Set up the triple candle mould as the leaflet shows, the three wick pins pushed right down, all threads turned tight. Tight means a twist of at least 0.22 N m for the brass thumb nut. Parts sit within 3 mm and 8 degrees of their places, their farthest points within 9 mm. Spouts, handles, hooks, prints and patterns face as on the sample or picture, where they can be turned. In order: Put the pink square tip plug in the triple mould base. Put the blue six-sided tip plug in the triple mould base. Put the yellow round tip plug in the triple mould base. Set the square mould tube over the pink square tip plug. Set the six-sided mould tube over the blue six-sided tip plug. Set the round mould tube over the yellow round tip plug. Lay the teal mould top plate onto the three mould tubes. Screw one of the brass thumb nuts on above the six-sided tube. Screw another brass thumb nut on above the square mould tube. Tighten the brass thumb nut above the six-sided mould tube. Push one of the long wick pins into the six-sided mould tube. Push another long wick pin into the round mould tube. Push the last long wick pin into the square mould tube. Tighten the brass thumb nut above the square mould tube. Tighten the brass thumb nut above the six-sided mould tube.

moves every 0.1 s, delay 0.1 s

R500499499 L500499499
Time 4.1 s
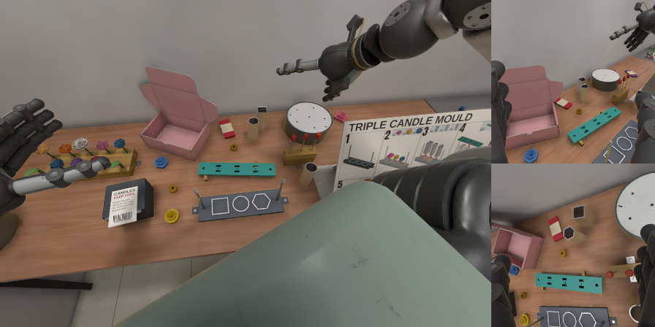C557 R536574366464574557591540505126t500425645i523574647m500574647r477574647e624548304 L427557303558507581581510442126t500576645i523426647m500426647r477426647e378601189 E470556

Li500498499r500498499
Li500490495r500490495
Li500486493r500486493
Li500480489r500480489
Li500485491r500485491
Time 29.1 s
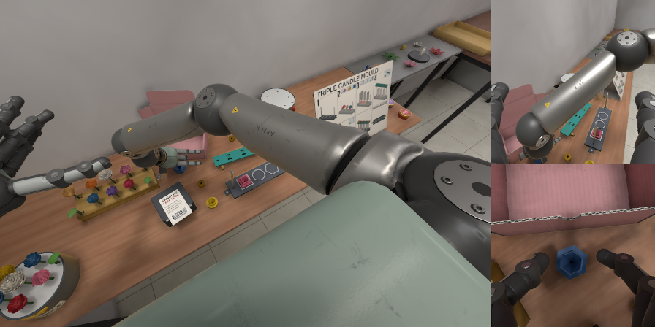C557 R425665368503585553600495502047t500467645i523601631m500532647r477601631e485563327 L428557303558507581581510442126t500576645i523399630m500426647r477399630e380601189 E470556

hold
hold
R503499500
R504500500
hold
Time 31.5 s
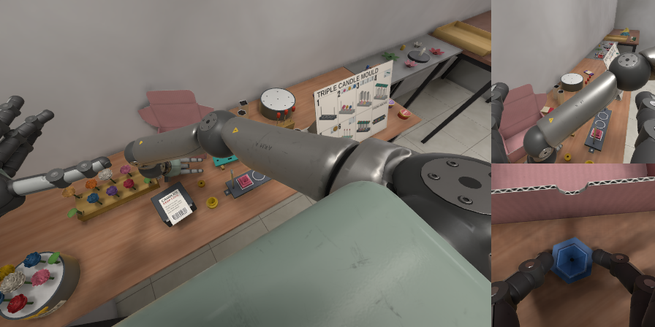C557 R425678367503584554600495503036t500472645i523600632m500526647r477600632e485575322 L428557303558507581581510442126t500576645i523399630m500426647r477399630e380601189 E470556

R501499499t500505500m500495500
Rt500505500m500495500
Rt500501500m500498500
Rt500505499i500501499m500490497r500501499
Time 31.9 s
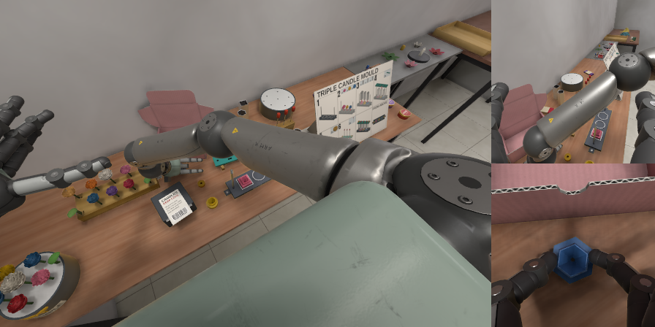C557 R425677367503584554600495503031t500475645i523600632m500524647r477600632e485575322 L428557303558507581581510442126t500576645i523399630m500426647r477399630e380601189 E470556

Rt500509497i500498502m500483494r500498502
Rt500513496i500495504m500479492r500495504
Ri500493505r500493505
Rt500513496i500493505m500478492r500493505
Ri500493505m500480493r500493505
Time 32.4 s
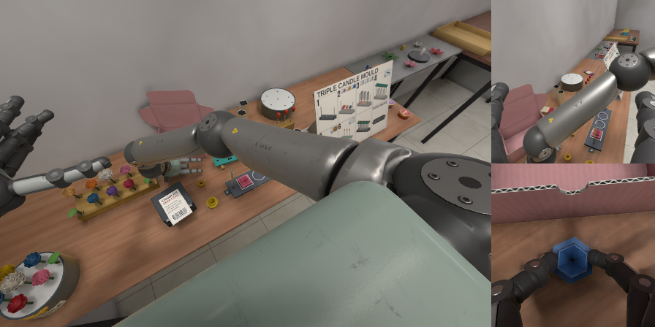C557 R425677367503584554600495503027t500476645i523594637m500521646r477594637e485575322 L428557303558507581581510442126t500576645i523399630m500426647r477399630e379601189 E470556

Ri500493504r500493504
Rt500513496i500494504r500494504
R502498500
R502489500i500496502r500496502
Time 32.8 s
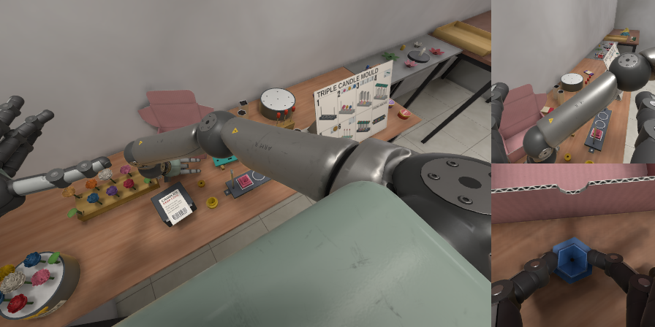C557 R425677367503584554600495503027t500476645i523586641m500521646r477586641e485575322 L428557303558507581581509442126t500576645i523399630m500426647r477399630e379601189 E470556

R502477500i500498501r500498501
R501463499
R504455499i500498501r500498501
R515452499
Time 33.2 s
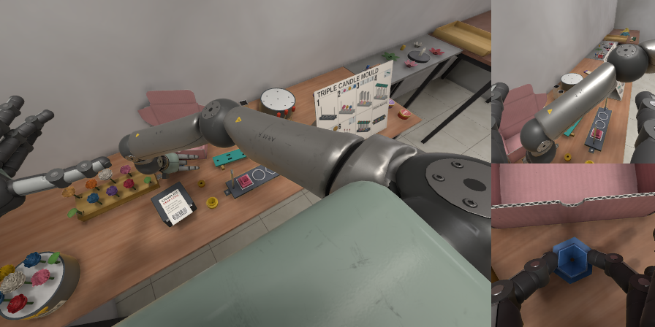C557 R425666367502584554600495504027t500476645i523584643m500521646r477584643e488566328 L428557303558507581581509442126t500576645i523399630m500426647r477399630e380601189 E470556

R527456498500499500500e525467529
R540468497499498500500e528461528
R550481496e530465524
R556490496500499499500e532468522 Le499499501
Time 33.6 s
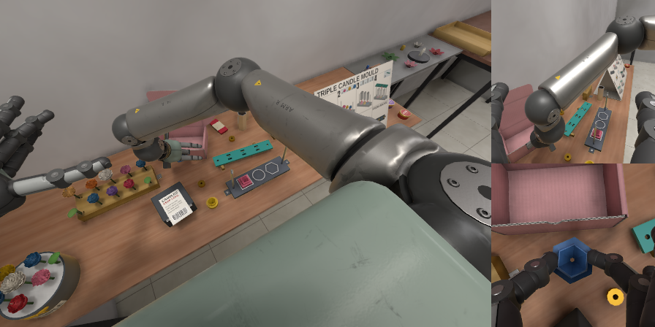C557 R438650366501584554600495506027t500476645i523582644m500521646r477582644e501550341 L428557303558507581581510442126t500576645i523399630m500426647r477399630e380601189 E470556

R557497495500498499500e534478519
R557499495e537487518
R557500495499499499500e541491516
R556500496499498499500
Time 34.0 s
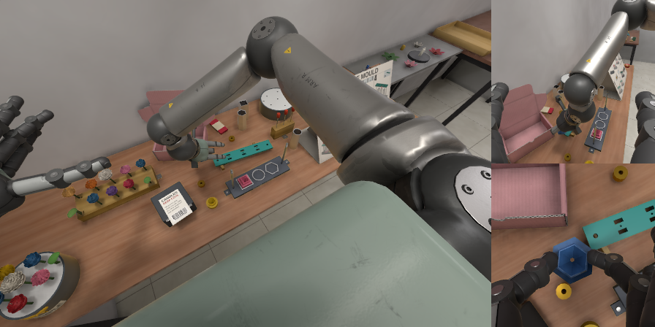C557 R461649364500584554600495508027t500476645i523582644m500521646r477582644e517542349 L428557303558507581581509442126t500576645i523399630m500426647r477399630e379601189 E470556

R556500496500498500500
R556500496500498500500
R556500496500498499500e549501508
R555500496500498499500e552502505
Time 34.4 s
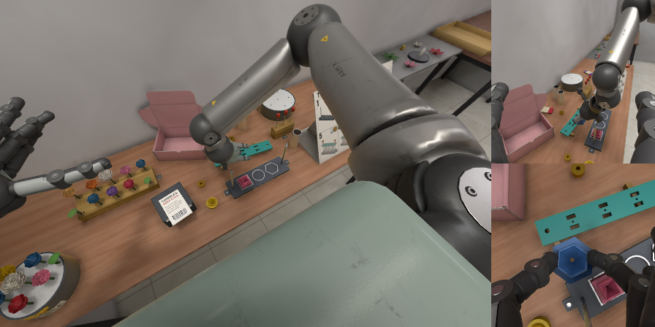C557 R485649362499585553599495511027t500476645i523582644m500521646r477582644e537541353 L427557303558507581581509442126t500576645i523399630m500426647r477399630e379601188 E470556

R555500495
R555500495500498500500e566506496
R555501495500498500500e580518488
R556504496500498500500e592526476
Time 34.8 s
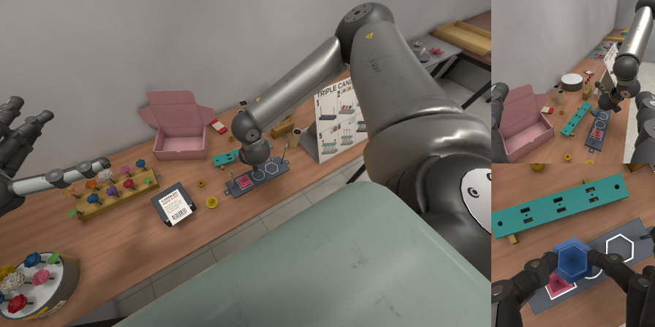C557 R508649360497585553599494514027t500476645i523582644m500521646r477582644e567544352 L427557303558507581581509442126t500576645i523399630m500426647r477399630e379601188 E470556

R553509496e590527464
R542520497500499500500e568522463
R529529498501499500500e546519469
R514529500e522514483
